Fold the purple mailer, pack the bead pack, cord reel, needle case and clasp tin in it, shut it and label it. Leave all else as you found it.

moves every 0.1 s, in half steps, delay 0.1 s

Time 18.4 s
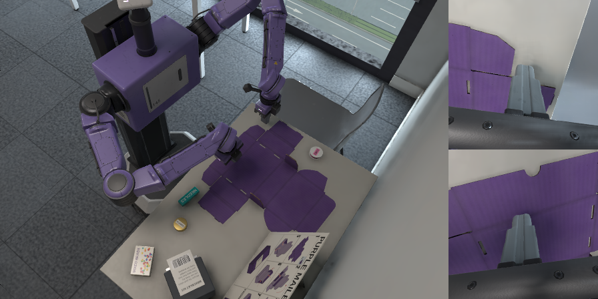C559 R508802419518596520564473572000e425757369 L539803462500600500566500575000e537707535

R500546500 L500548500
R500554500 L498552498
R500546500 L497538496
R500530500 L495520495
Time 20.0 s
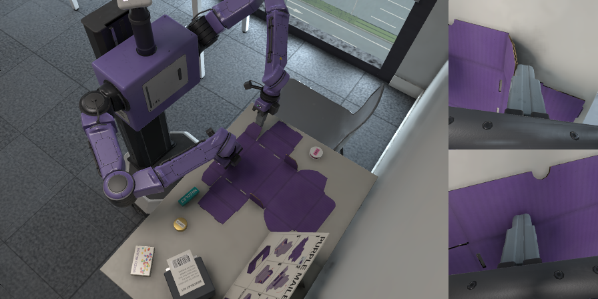C559 R508809419519596520563472572000e424760369 L532800454480595477564530571000e541716543

L446524439518500485500e480452376
L454542449523500480500
R500516502 L467550461523500482500
R500500502 L479544475516500487500
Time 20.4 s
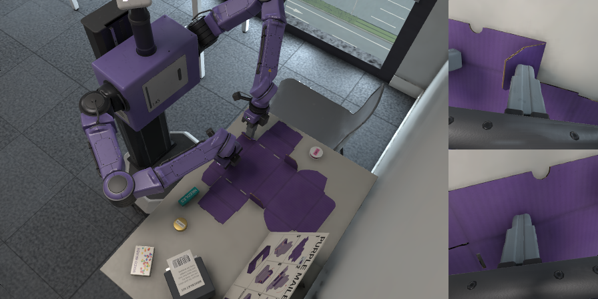C559 R508809419519596521563472572000e424760369 L523802443486598484565521573000e539709525

R489476494499500504500e495486497 L489532486
R436450450490500512500e454460482 L497522494
R377434402477500520500e403440469 L500516498e501500492
R343470370468500528500e379448469 Le503504493
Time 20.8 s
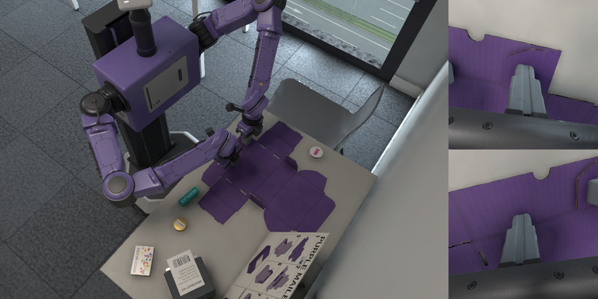C559 R506806418517597520564474572000e422758368 L521808440492599491566512574000e536707514

R346522369467500530500e384472478
R396554407476500525500e425498487
R447556453e465510496
R486540488e498514500
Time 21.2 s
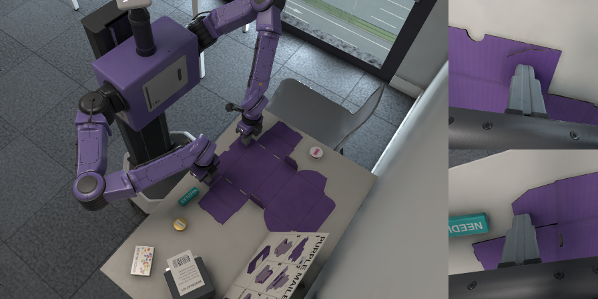C559 R483805398504600503566495575000e404752364 L521808440492599491566512574000e536707514

R503522504
R510508508498500502500
R510502510500500500500
R512490510505500495500
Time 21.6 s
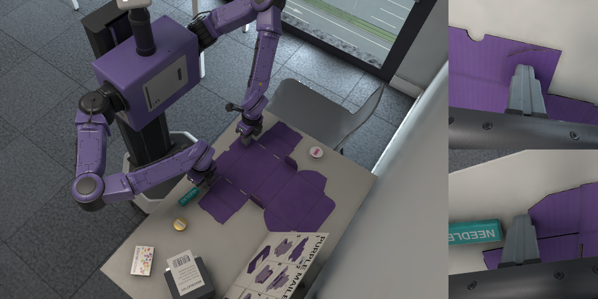C559 R481810397500600500566499575000e404754364 L521808440492599491566512574000e536707514

R512476512514500487500
R517460517526500477500
R523452524537500467500e447518499
R535452538540500464500e455524500
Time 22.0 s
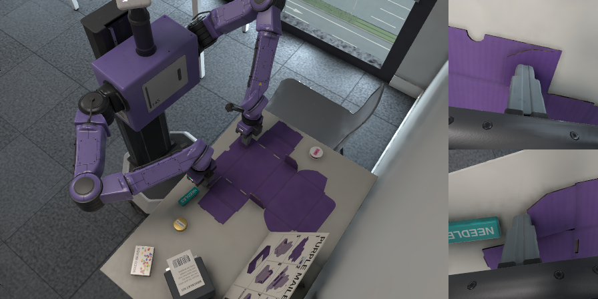C559 R482807398504600505566493575000e402753364 L521808440493599491566511574000e536707514

R548458552535500469500e486524501
R561472566
R568492573509498494500
R568522573493498507500
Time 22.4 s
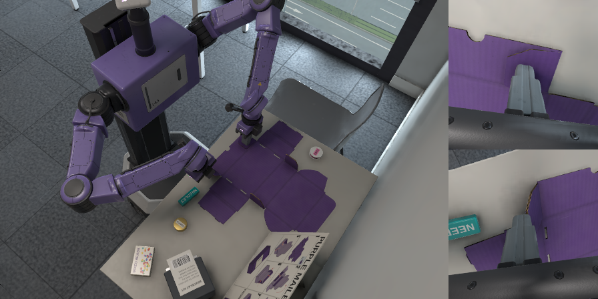C559 R487798403521595523563469571000e398755363 L521808441493599492566511574000e536707514

R560530562482500515500
R545540549477500518500e614486526
R533546537477500520500e596490525 L500512500
R522544522e567502523 L500504500496500503500
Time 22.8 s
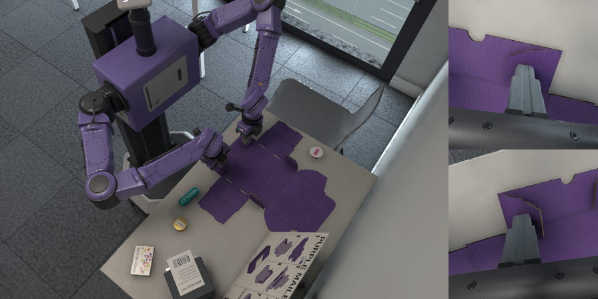C559 R497802415514598517564478573000e416753366 L521808440492599491566512574000e536707514

R512530510493500505500e530508511 L500492502493500505500
R499488496510500490500e472512491 L507466507484500513500
R485442484523500480500e431506478 L515436518479500518500e527522603
R465406464e412484473 L533410539
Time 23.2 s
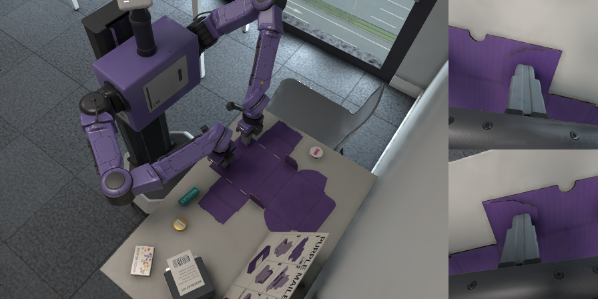C559 R500807417509599512565485574000e422754368 L521807441489599488566516573000e537708518

R449398440507500493500 L549404546493500507500
R449426399495500505500 L555428498493500507500
R457464363486500513500e442472492 L549466432490500512500
R466494335483500517500e457488496 L531506381483500517500
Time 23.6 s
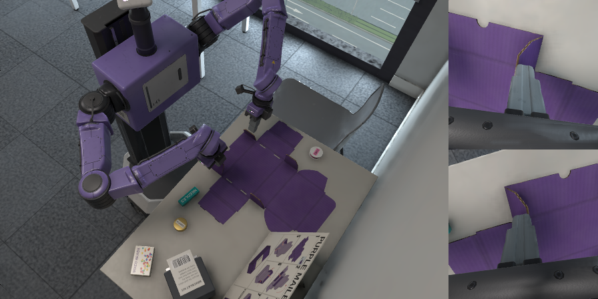C559 R493793409516597518564476573000e409750364 L527793445483596480564526572000e539710534

R471514324481500520500e471502497 L513532357479500520500
R472540332479500520500e479512498 L487556360477500518500
R472564353479500518500e487520498 L465568374479500518500
R474576389482500515500e491526497 L457566398482500513500
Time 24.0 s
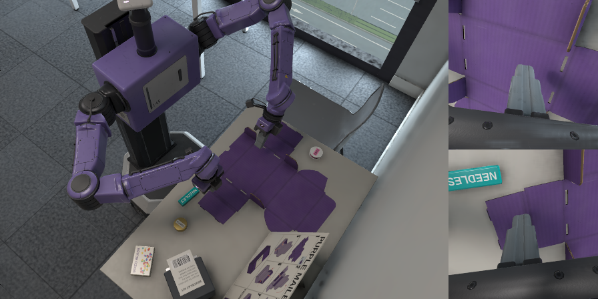C559 R489793383507599509566489574000e403749364 L531796426474592471561539569000e543716520

R481572426e494528499 L464554425486500511500e505534446
R489548459493500505500 L478534455e506530466
R495526483
L495506493
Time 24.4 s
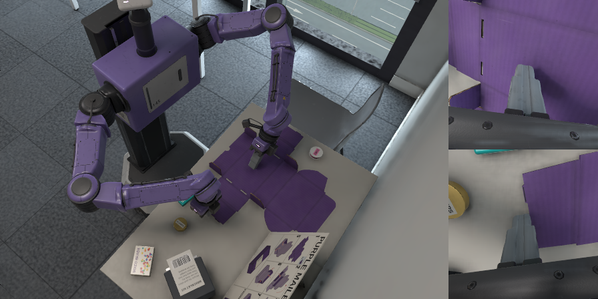C559 R486804368501600502566498575000e401753363 L525805412467588464558548565000e545724509

hold
hold
hold
R500514500 L500514498498498502500
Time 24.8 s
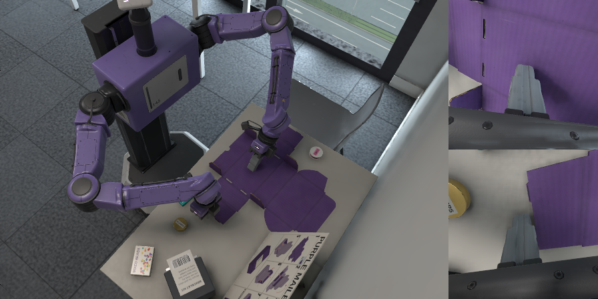C559 R485805367500600501566499575000e401754363 L524806411467587463558549565000e545725508

R500528500498500502500 L499526496
R500532500 L501532496
R502526500 L500530498
R505514503 L500522500
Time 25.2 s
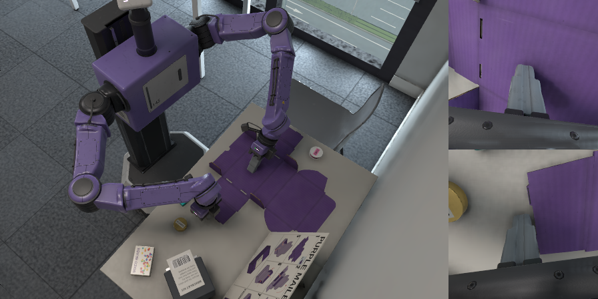C559 R485809367500600500566500575000e402755364 L524808410467586462557550565000e546726507

R507508507
R512504508
R512502510502500500500
R512492508507500495500
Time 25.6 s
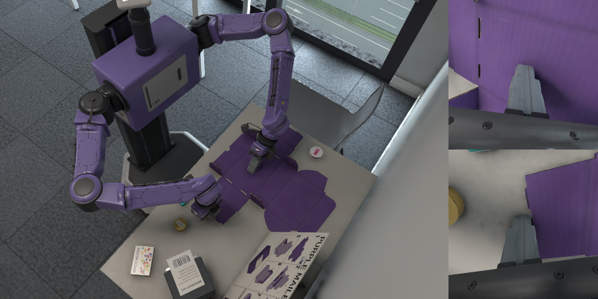C559 R486810368500600500566501575000e403755364 L524809410467586461557551564000e546727507

R509480506514500489500
R512466510523500480500e471510499
R517456515532500472500
R524454522537500467500
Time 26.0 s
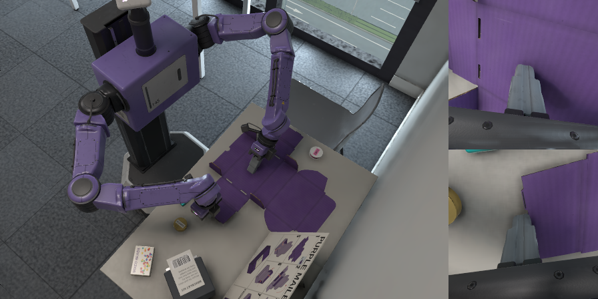C559 R486808369504600505566494575000e401755363 L524809410467586462557551564000e546727508

R532454529537500467500
R539462538534500472500
R545472545528500477500
R545488545521500482500
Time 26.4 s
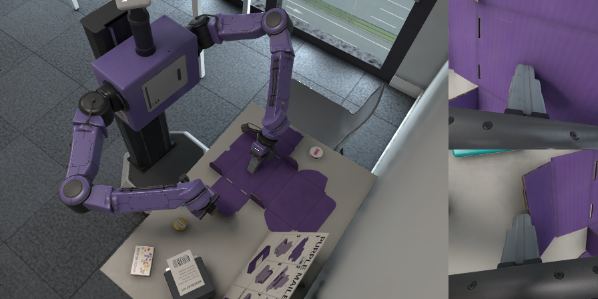C559 R489800372520595523563469571000e396757363 L524809410467586462557551564000e546727508

R537494536514500487500
R535486534504500497500e524500500
R537470538493500505500e545486500
R550458554486500513500e578472504
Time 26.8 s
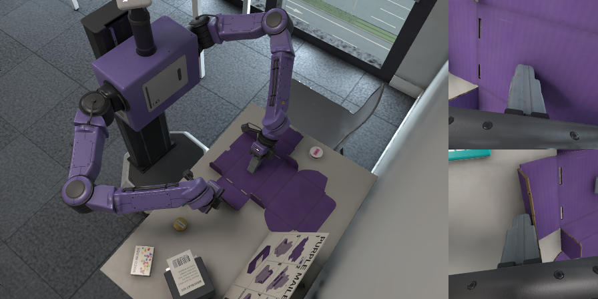C559 R495798379527591531560458568000e398757363 L524809410467586462557551564000e546727508

R565454568481500518500e601458510 Le500502490
R575468580479500520500e620450521
R580488585477500520500e628456532
R578508584477500520500e623464541
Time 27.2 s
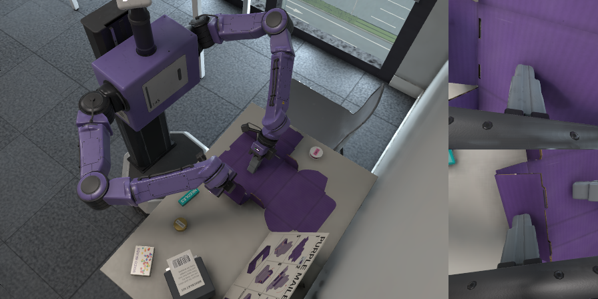C559 R504791389520595523563470571000e412752365 L524809410467586461557551564000e546727508

R570522575479500518500e612480545
R550524554486500513500e580486537
R527516526e542494521
R497488492502500500500e493494497
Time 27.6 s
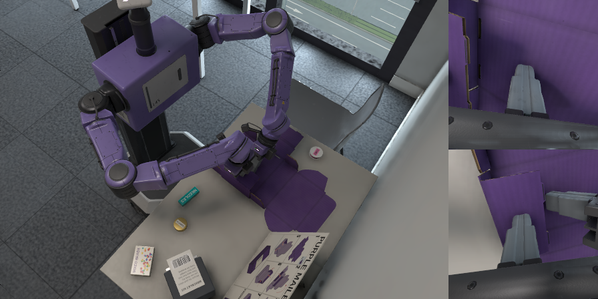C559 R515793401510599511565485574000e430747371 L524809410467586461557551564000e546727507

R469460461507500495500e456490479
R440448427512500490500e412496463
R420454405514500487500e385506458 L500516498
R410480392514500487500e375516461 L498498498
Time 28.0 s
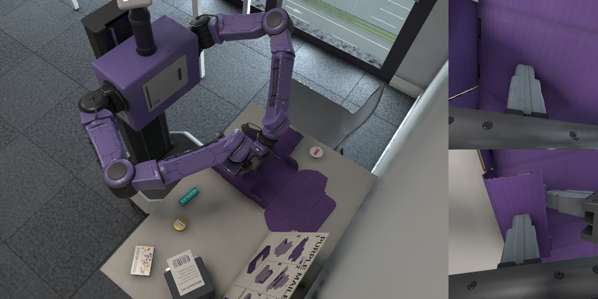C559 R512788398512598513565482574000e426746370 L524809410467586461557551564000e546727508

R405504401512500490500e373524470 L493478493
R402512453505500495500e385522480 L477470476
R398508518500500500500e401510489 L462468458
R399500571497500505500e420494496 L453488452
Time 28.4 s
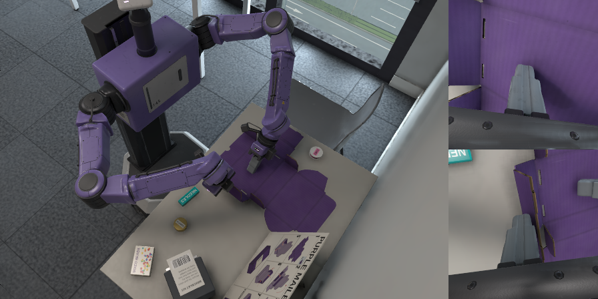C559 R498787383518596520564473572000e406749364 L524807409467586462557550565000e545725507

R410500599498500511500e447488499 L455512453
R438500619503500518500e494480501 L470526467
R468504630507500525500e543478502 L487530482
R493516629509498529500 L497528492
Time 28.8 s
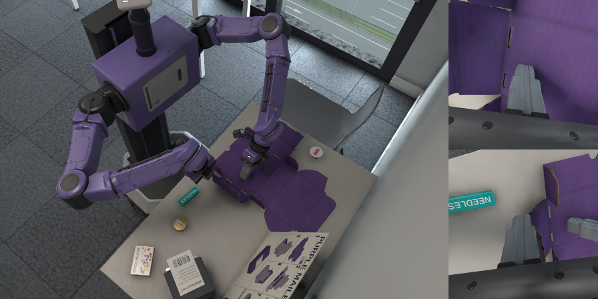C559 R484787396514597519565476572000e397748363 L516807402467587463557550565000e542725499

R507532619509498527500 L500526500
R510546579507498519500
R509552539
R506540509
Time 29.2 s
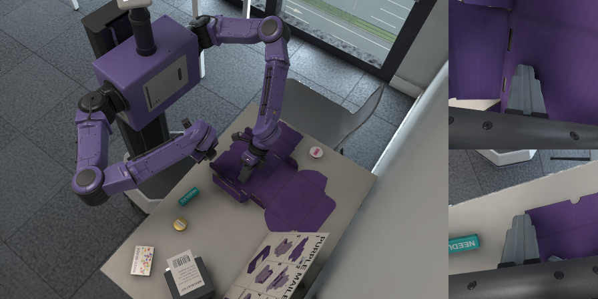C559 R483791416500597523567483572000e409745365 L516809401467586461557551564000e542727497

hold
hold
hold
hold
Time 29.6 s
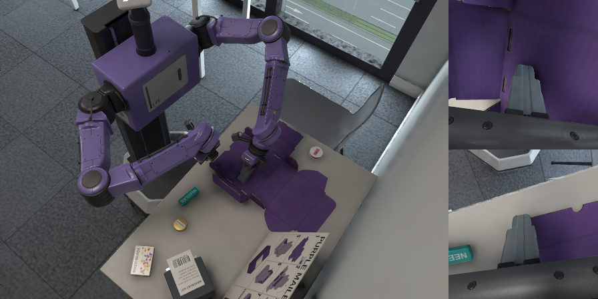C559 R484795417499597524567483572000e410747365 L516809401467586461557551564000e542727498

hold
hold
R504502497
R503502495
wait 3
R510510490495502493500e500512500
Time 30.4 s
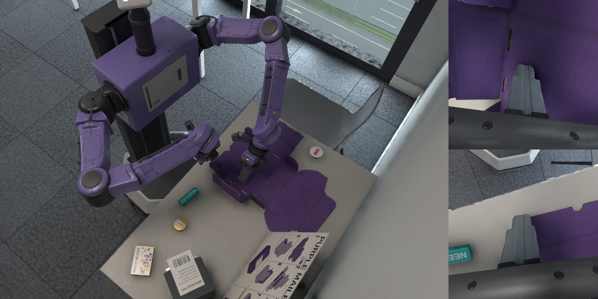C559 R484796417499597524567483572000e410747365 L516809401467586461557551564000e542727498

R517518483490502488500e496514499
R528508475492500491500e506510501
R535492467500500500500e517502503
R542480462508500509500
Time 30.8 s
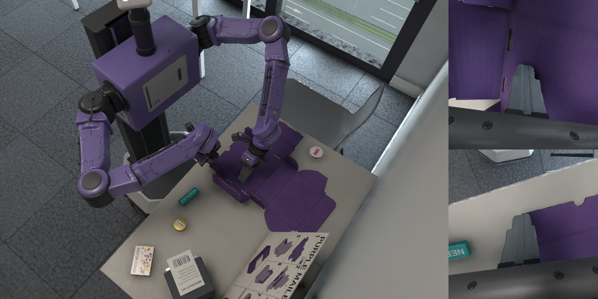C559 R486797415503598521567483572000e410749365 L516809401467586461557551564000e542727498

R549482455510500512500
R554492450511500514500
R556502447511500514500
R556512447511502514500e551506515
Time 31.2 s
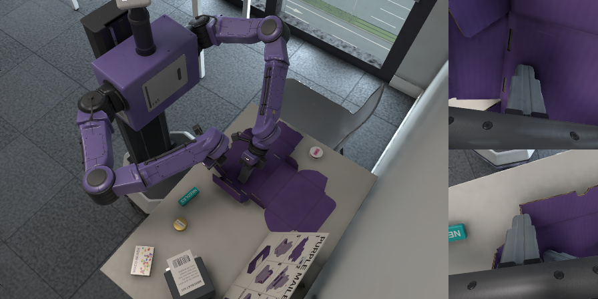C559 R492792410498597526568483572000e415747366 L516809401467586461557551564000e542727497

R554522450513502514500e554514517
R549532455513500514500e556520518
R544538460511500514500
R532534472508500511500
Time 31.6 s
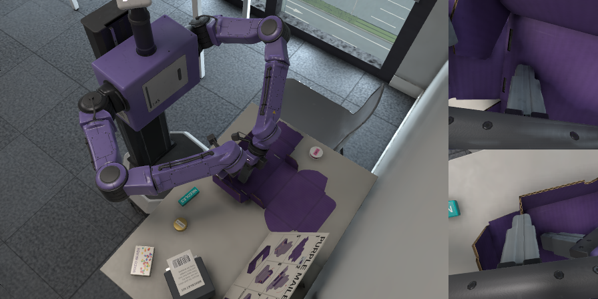C559 R500793402491594532569483570000e424748368 L516809401467586461557551564000e542727498

hold
R491504508495500495500
R473480521485500482500
R478454512476500470500e441482478
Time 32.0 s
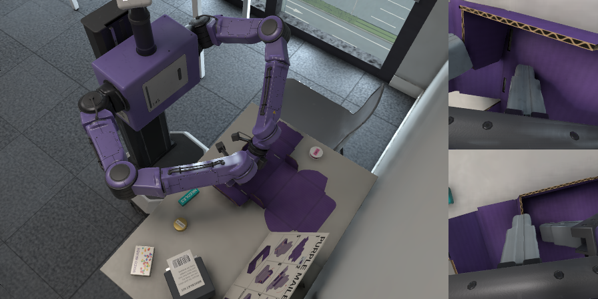C559 R504795399487593535570483569000e428748370 L516809401467586461557551564000e542726497

R503438485473500460500
R550444438477502461500
R590464401482502467500e519502507
R621490381484500477500e563512523
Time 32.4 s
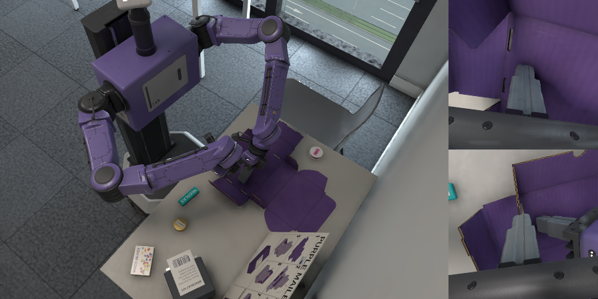C559 R503787398505597522567480572000e420746367 L516809401467586461557551564000e542727498

R635510378483500485500e590516539
R642528383482500491500e618514560
R634542395482500493500e621514572
R597558428487500496500e592522561
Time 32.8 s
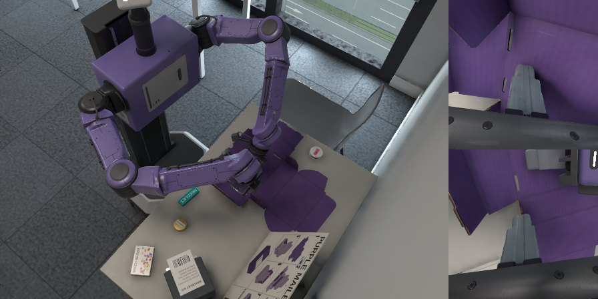C559 R523786380516598514565479574000e432747373 L516809401467586461557551564000e542726498

R554564462
R515560491
R494546509495502497500
R479518520493502493500
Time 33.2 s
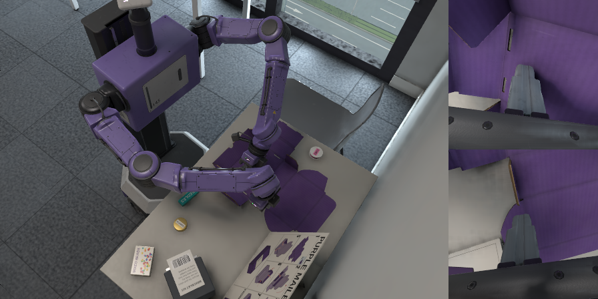C559 R535795371517598509564482575000e443751380 L516809401467586461557551564000e542727498

R470494528490500488500
R463482533487500486500e433500457
R458484540487498484500
R455492545485498484500
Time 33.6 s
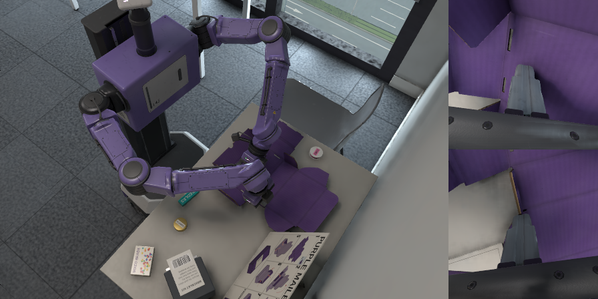C559 R531794374523597502564483575000e435751374 L516809401467586461557551564000e542726498

R456502547485498486500
R456512549487500486500
R456520549487500486500
R460530548487500486500e452516482
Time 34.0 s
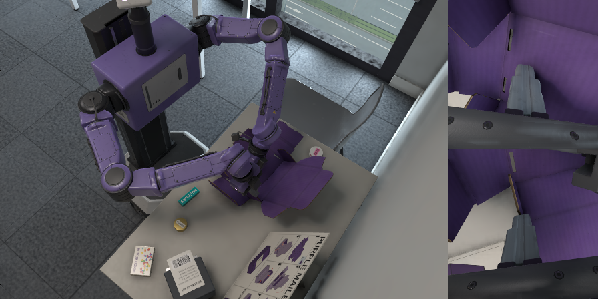C559 R524791381533594493562483577000e424750369 L516809401467586461557551564000e542726497

R463538543487500486500
R470542534490498490500
R478544524
R488536512498500498500
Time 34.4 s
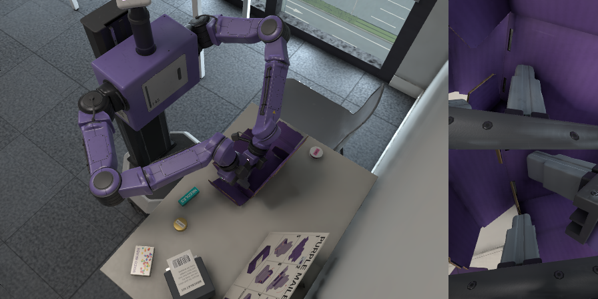C559 R517794389542590487560484578000e417752366 L516809401467586461557551564000e542726497

R496528503
hold
hold
hold
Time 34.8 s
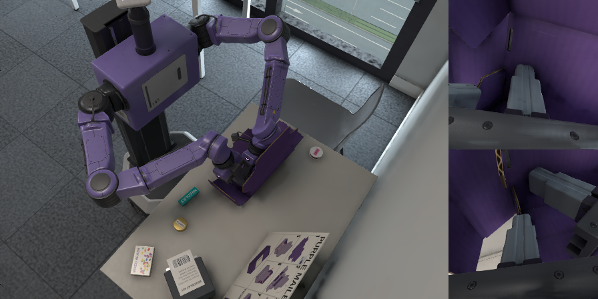C559 R515796391544589485560483578000e415752366 L516809401467586461557551564000e542726497

L505466507504500497500
L514414520503500493500e489446539
L532384553504498479500e480412573
L552380588503496463500e470392603
L566400620505494450500e455386624
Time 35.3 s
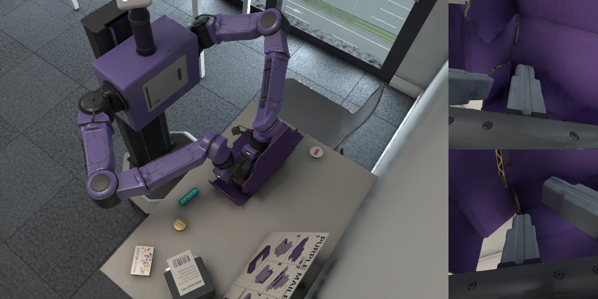C559 R515796391544589486560483578000e415753366 L517799404471588462559548565000e541720502

L574418639504492442500e441388635
L568450654504490434500e416392631
L560480656506486430500e405404615
L542516620504488444500e428438572
